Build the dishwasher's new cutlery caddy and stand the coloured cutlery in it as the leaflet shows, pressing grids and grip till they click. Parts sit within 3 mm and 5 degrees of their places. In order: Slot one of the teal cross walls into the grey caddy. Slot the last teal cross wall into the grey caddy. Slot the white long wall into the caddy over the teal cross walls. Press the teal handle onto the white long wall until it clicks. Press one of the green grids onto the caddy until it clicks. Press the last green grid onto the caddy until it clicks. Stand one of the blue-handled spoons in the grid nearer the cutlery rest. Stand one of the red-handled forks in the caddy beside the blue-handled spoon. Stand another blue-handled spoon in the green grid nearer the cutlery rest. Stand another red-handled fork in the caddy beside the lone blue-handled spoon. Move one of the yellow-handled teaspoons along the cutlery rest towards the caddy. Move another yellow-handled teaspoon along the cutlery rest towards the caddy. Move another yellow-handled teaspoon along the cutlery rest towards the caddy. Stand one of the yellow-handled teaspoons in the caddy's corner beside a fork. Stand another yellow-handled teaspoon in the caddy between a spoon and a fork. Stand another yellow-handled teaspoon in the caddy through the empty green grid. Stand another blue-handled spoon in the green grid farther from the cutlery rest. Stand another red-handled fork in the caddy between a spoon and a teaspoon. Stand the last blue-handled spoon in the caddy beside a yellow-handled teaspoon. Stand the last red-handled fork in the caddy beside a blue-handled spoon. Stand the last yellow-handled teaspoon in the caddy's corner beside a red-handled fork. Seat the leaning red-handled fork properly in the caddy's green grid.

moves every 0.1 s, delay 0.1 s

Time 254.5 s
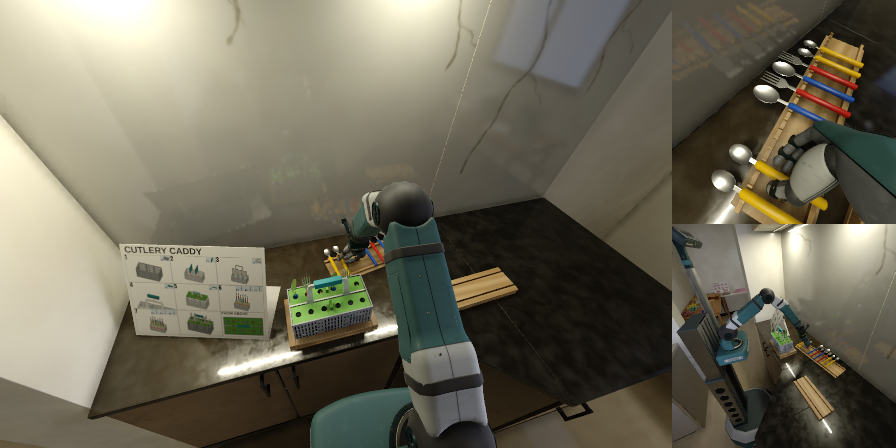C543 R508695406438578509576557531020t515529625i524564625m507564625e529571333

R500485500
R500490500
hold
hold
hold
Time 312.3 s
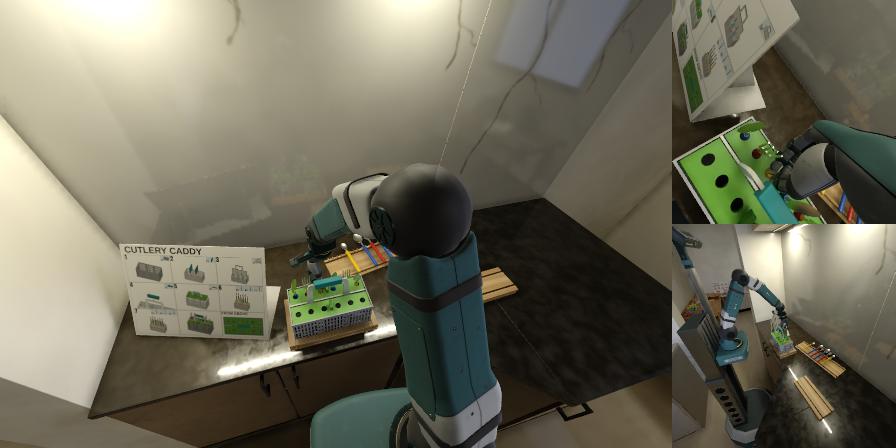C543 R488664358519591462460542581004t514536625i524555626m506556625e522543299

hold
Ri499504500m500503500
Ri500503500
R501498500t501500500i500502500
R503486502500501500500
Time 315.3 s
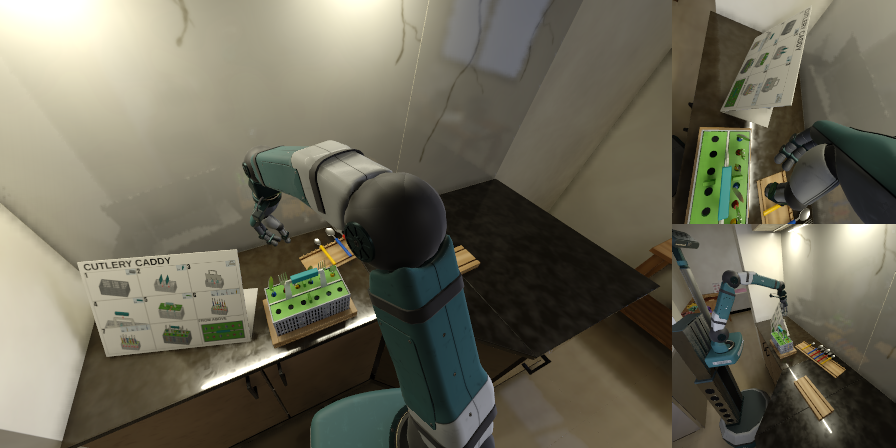C544 R463627368547588492419546536028t515526624i523568626m506569626e516544295

B469502453
B479501469
B491500487
R498501501 B505500489
B521500476
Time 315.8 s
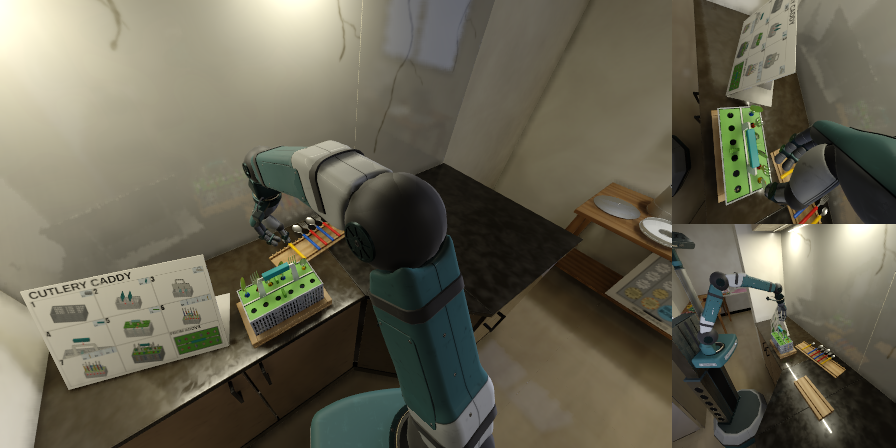C543 R463627368546588492419546536028t515526624i523568626m506569626e515544298

R501501503 B535499458
R502501505 B545498444
B550497439
B549497441
B543498450
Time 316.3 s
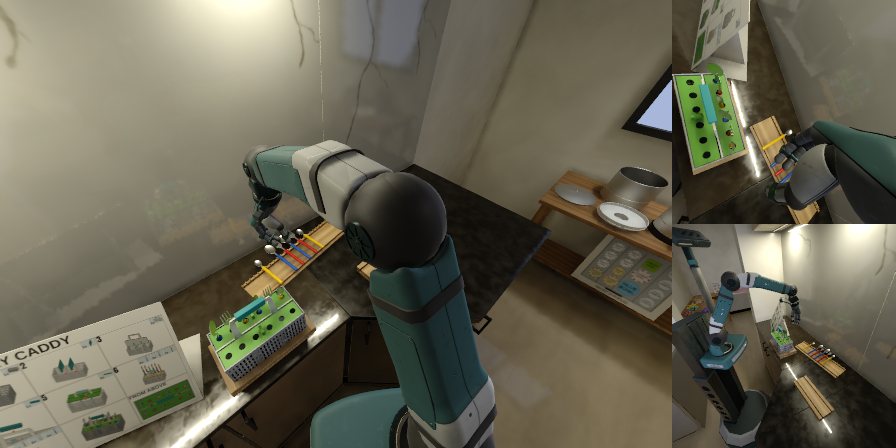C544 R464627368547588492419546536028t515526624i523568626m506569626e516544299

B531499464
B517500480
R500499496
hold
R500499499
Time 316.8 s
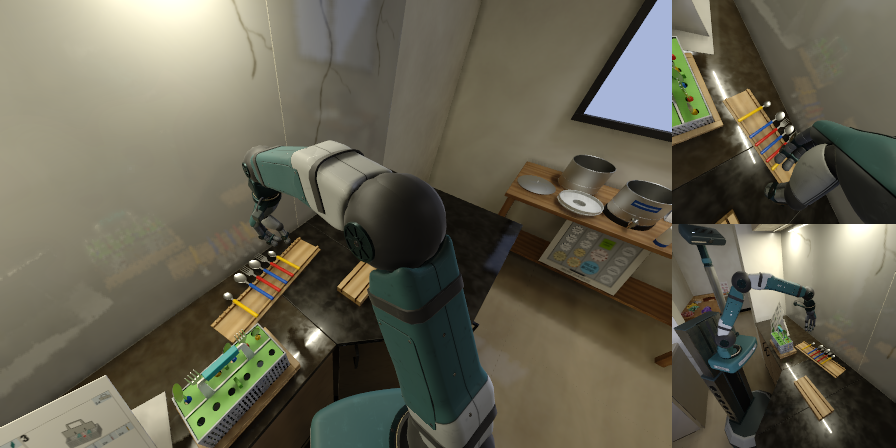C543 R463627368547588492419546536028t515526624i523568626m506569626e515544296

hold
hold
hold
R494506499500496500500
R486514499501491499500
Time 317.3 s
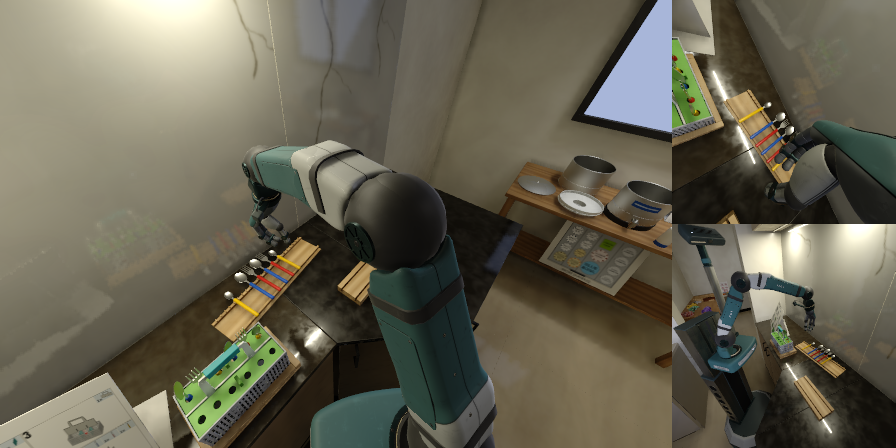C543 R463627368547588493419546536028t515526624i523568626m506569626e514544297

R480520499501487498500
R476523498501484498500
R474525498502483498500
R473525498502483498500
R473525497502483498500
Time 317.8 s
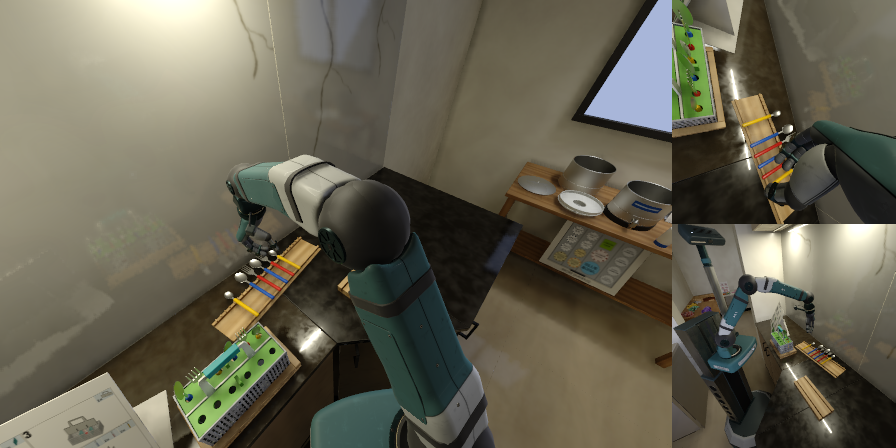C543 R451639368550587508414548513028t515526624i523568626m506569626e505551301

R474526497502482498500
R474527497502482498500
R474527498502483499500
R473528498502483499500
R473529498502483498500
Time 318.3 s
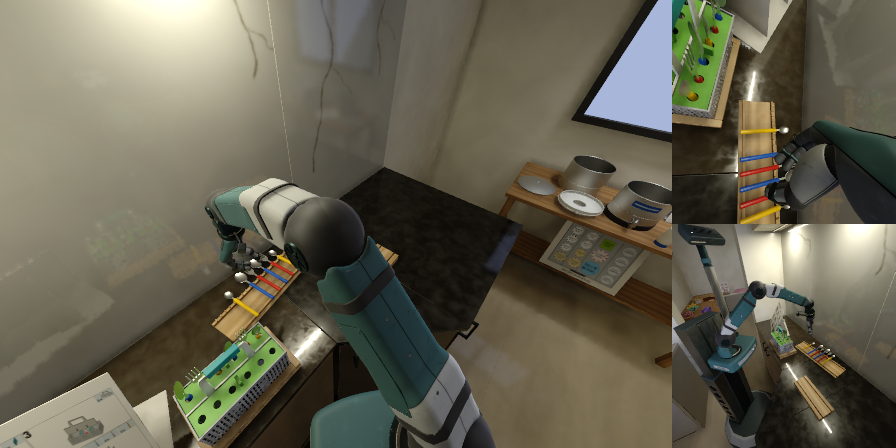C543 R436654368547584527416552486028t515526624i523568626m506569626e493561306

R474529498502483498500
R475529498502483499500
R476528498502483499500
R476527498502482499500
R476525498502482499500
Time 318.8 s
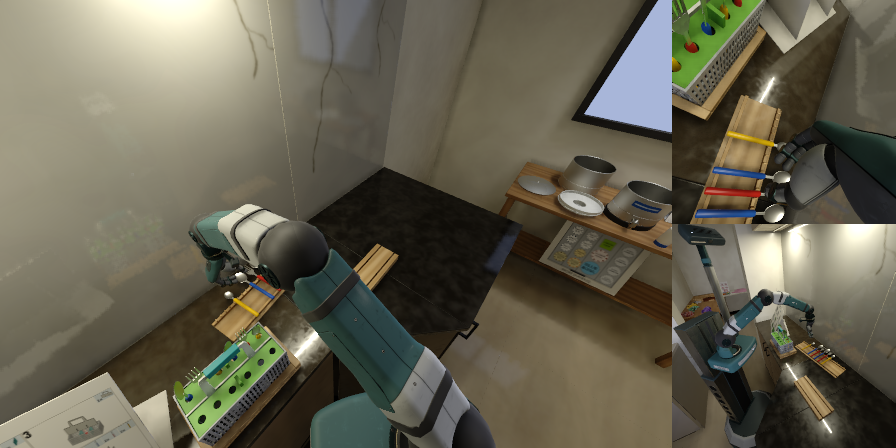C543 R422670367538582543426555461028t515526624i523568626m506569626e483575308

R477522498502483499500
R478519498502483499500
R480518499502483499500
R483520499502485499500
R486521499501489499500
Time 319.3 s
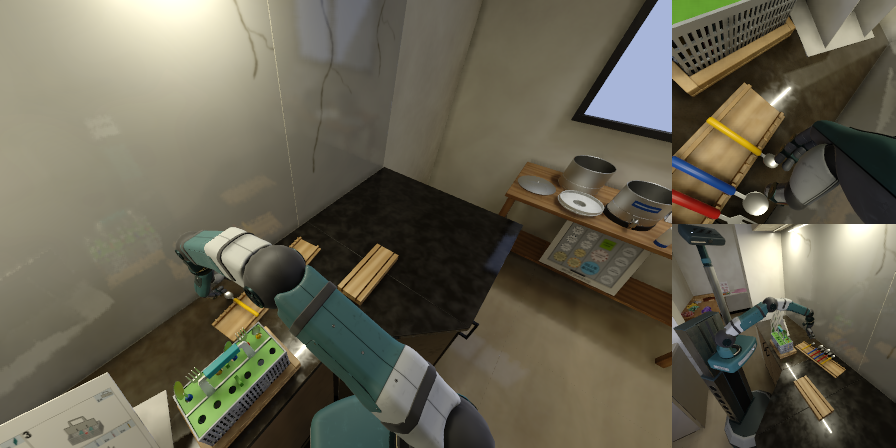C543 R409681367524579557444559442028t515526624i523568626m506569626e475589309

R492519500501493500500
R497515500
R499508500500499500500
hold
hold
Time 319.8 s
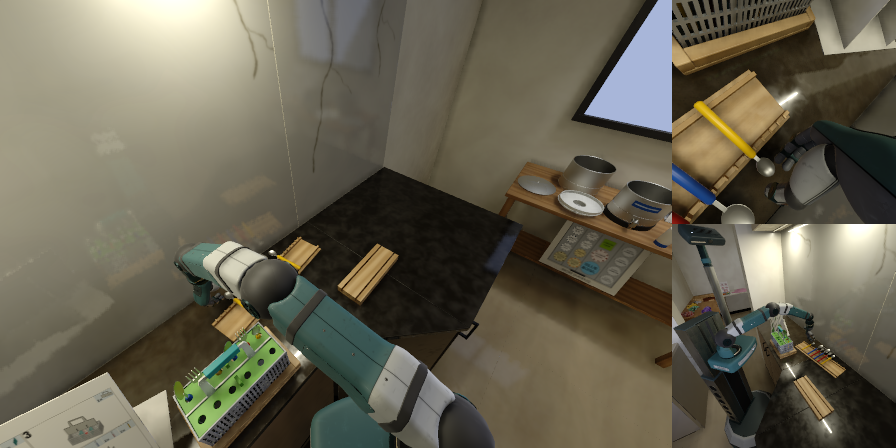C543 R406689367520578559451560437028t515526624i523568626m506569626e473595309

hold
hold
hold
R502507499
R503514498501499501500
R503516499
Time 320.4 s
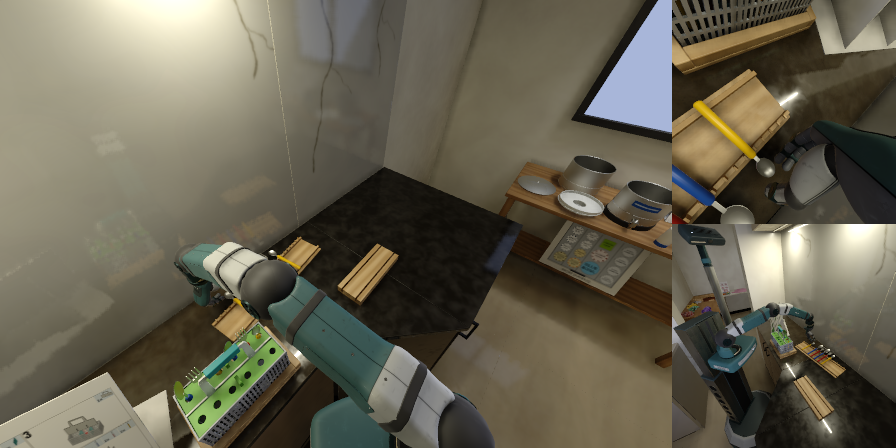C543 R406691367520578560451560437028t515526624i523568626m506569626e473595309

R502514500500500500500
R502511501
R502507502
R502503503
R502500503500501500500t500506500i500494500m500494500
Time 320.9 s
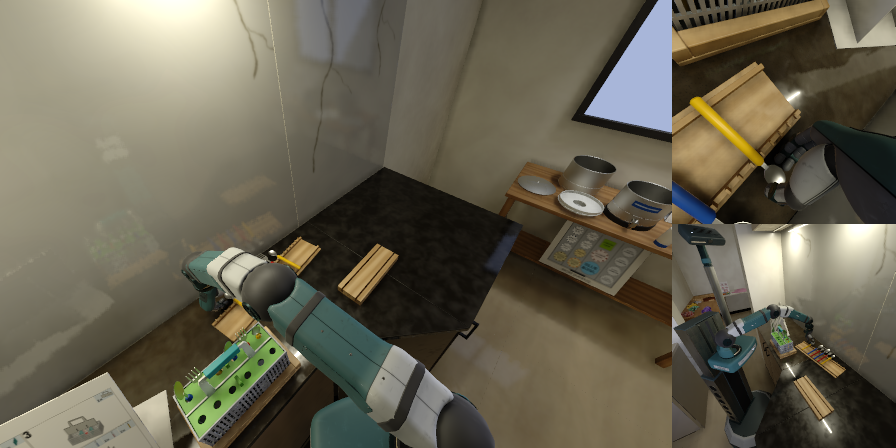C543 R407697367519578560451560437028t515526624i523568626m506569626e473598310

R502500503
R502500502t500506500
hold
Rt501506499i500497499m500497499
R500500501t500502499i500498499m500498499
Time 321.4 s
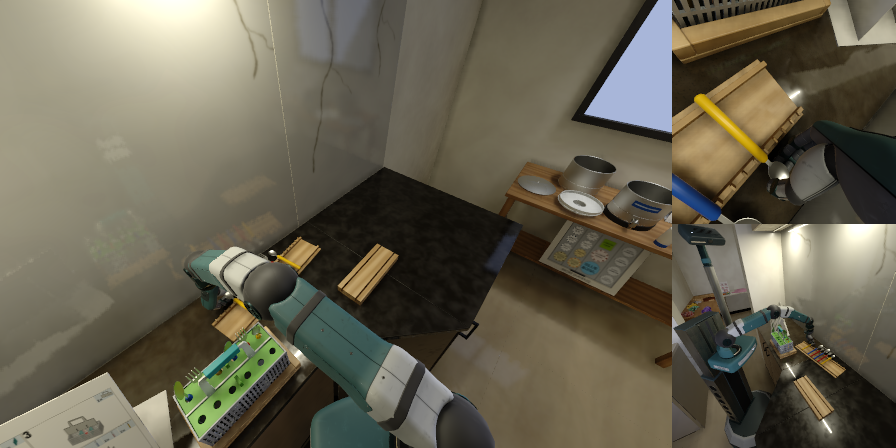C543 R408697369520578560450560438016t515532625i523562626m506563626e473598311

Rt500505498i500496499m500496499
Rt499500500i500501500m500499500
R501501500t500504499i500499500m500499499
Rt500500501i500498501m500496501
Rt500501501
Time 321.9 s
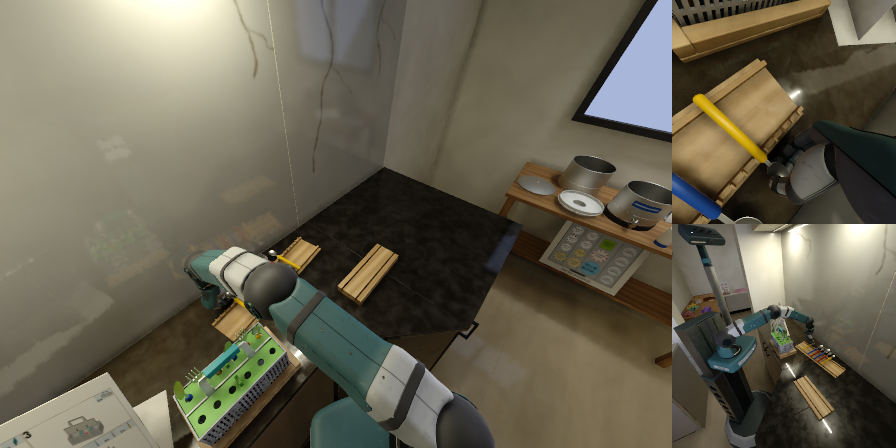C543 R408698369520578560450560438008t515536623i523560625m506560624e473599311

Rt500501501i500496500
Rt500503501i500495500m500495500
Rt500504500i500495500m500494500
Rt500499500i500495500m500499499
Rt500504499i500499500m500498499
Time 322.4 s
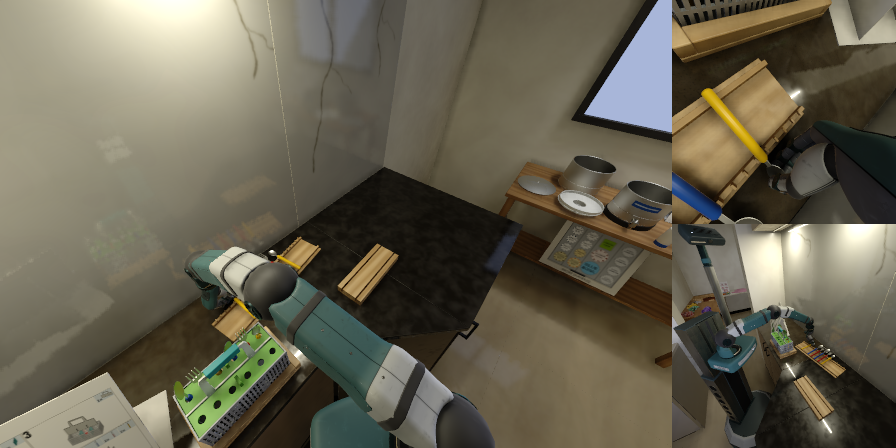C543 R408698369520578560450560438003t515537625i524554626m506554627e473599311

Rt501509498i499498499m500497498
Rt501513496i499497498m500495498
Ri499496498
Rt501512496i499494498m499493497
hold
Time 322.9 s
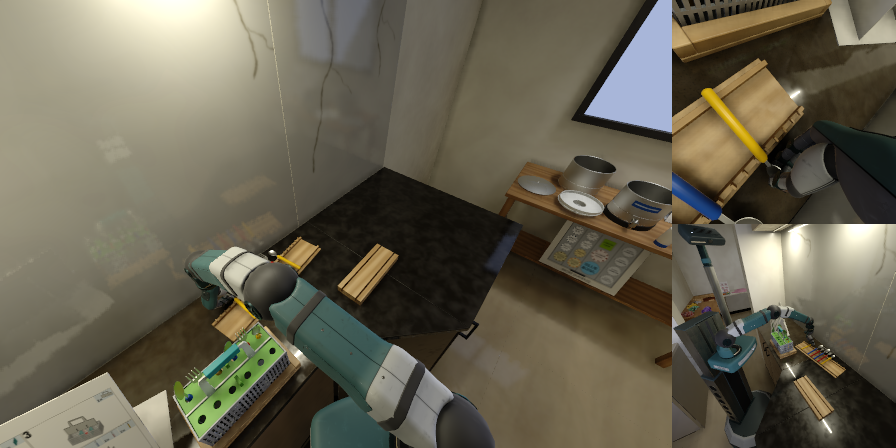C543 R408698369520578560450560438001t516539625i524554625m507554626e473599311

hold
R500491500500501500500
R500482500
R500477500
R500477500
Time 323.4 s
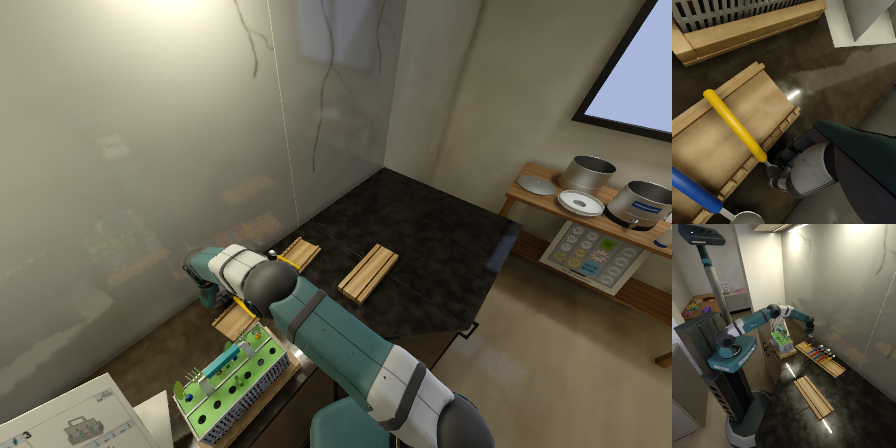C543 R408691369520578560450560438000t515538625i524554626m506553626e474594310

R500486500
R501496500
R500499500
hold
R500498499
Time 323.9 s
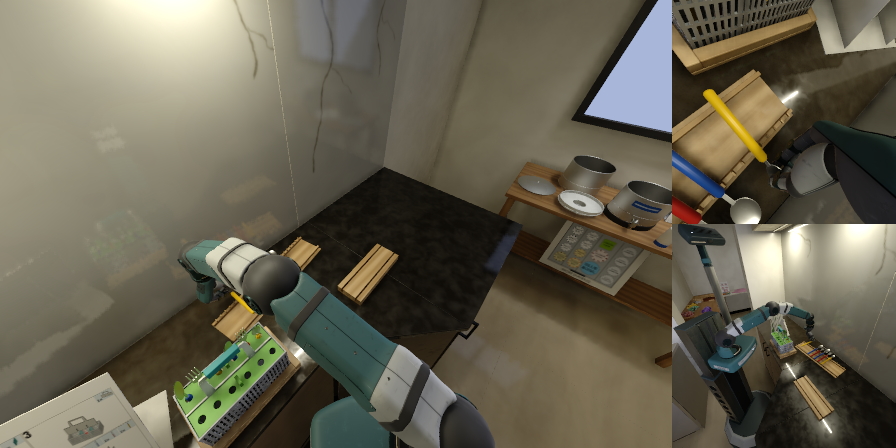C543 R408688369520578560450560438000t515538625i524554626m506553626e474592310

R501491497500500501500
R501484491501500502500
R502488478504500506500
R502497467506500510500
R501498464506500512500
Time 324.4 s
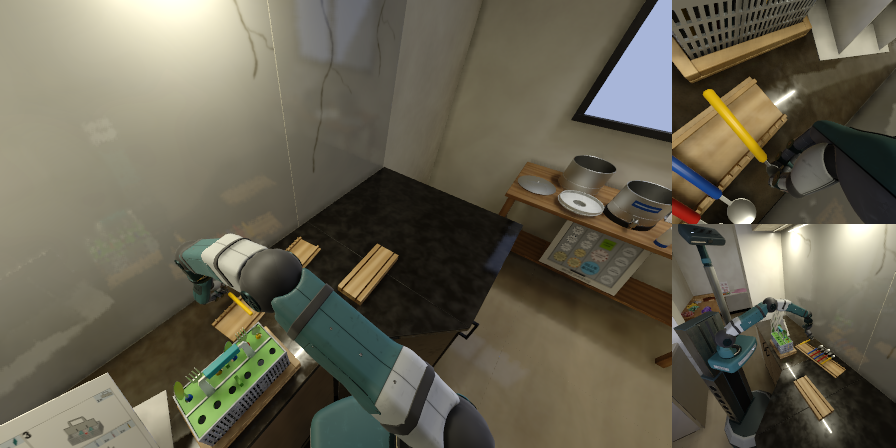C544 R408683362515576563445559441000t515538625i524554626m506553626e477578304

R500496467505500512500
R504497472503500509500t500512496m500495498
R508497476502499505500
R503489478500498502500
R497479479499498500500
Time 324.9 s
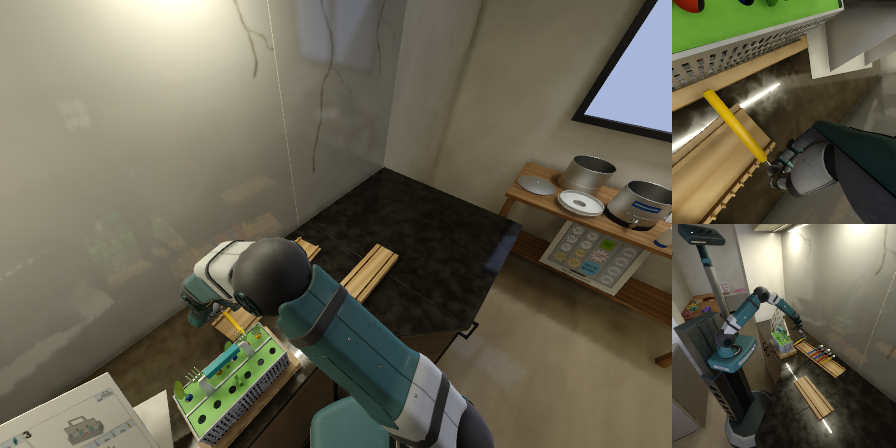C543 R410681347502573568437554444001t515538625i524554626m507554626e481566295

R494471478496501498500
R494465476494504496500
R496463474493506496500
R499465473493507495500
R502466471493507495500
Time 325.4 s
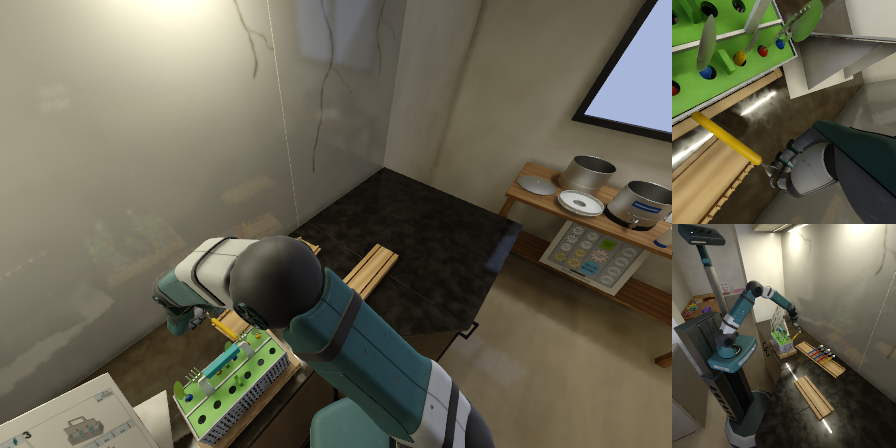C543 R408662332510579560436552443000t515539625i524554626m507553626e486557287

R505469468493508495500
R509474466493508494500
R510476468494507494500
R499470484497503498500
R488462500501499503500
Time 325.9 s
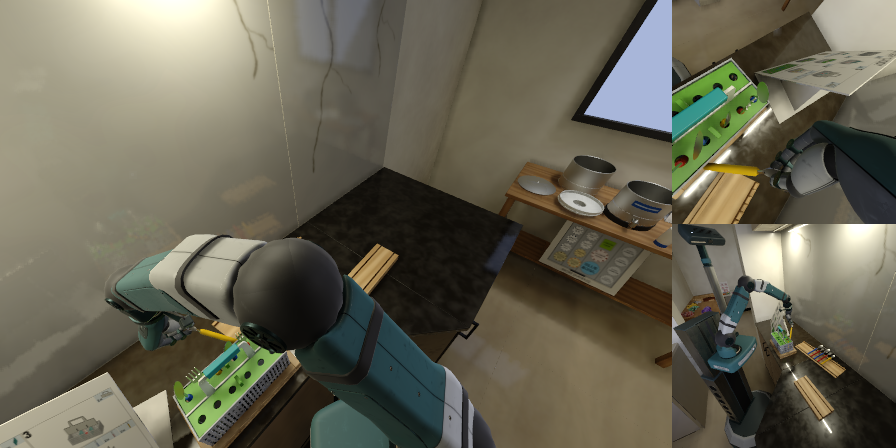C543 R411648316523583551433552446000t515539624i524554626m507552625e491550280

R486459505504497508500
R492459501505496511500i498493497
R507459493503498509500
R521460486501501505500
R530465482499502502500
